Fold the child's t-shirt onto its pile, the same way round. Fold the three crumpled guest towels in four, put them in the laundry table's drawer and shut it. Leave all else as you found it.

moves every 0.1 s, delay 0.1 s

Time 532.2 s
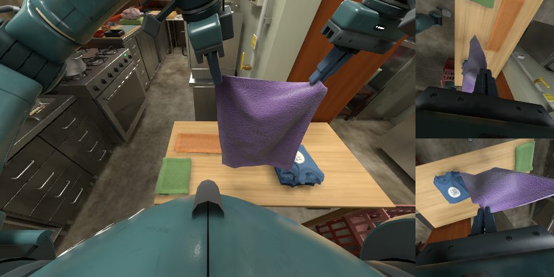C549 R565546330484597517401483500004e622508265 L507545330526595520494481598002e427527307 E500549

R485514518 L486514518502500500500
R485514519 L485515518502499500500
R486514518e486495516 L485515518502499500500
R486514517501500499500 L486514518502500500500
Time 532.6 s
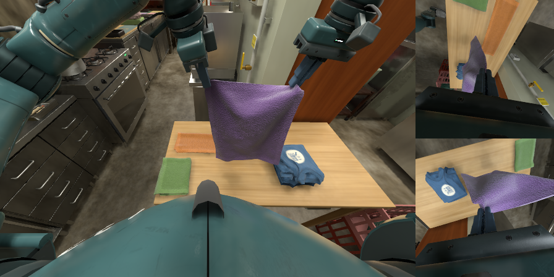C549 R558552338484597517401484500004e616506273 L500552338526594523493478597002e421532306 E500549

R486513517 L486513517502500501500
R487512516 L487512515
R489511514 L489511514502500500500
R490510512 L490510512
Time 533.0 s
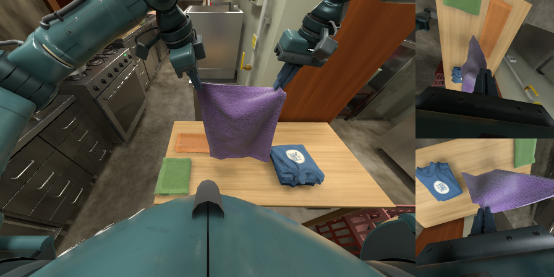C549 R552557345485597517401485499004e610506280 L494557345525594525493476597002e417536305 E500549

R492508510500500499500 L491508510
R495504505 L495504506501500500500
R499501502
hold
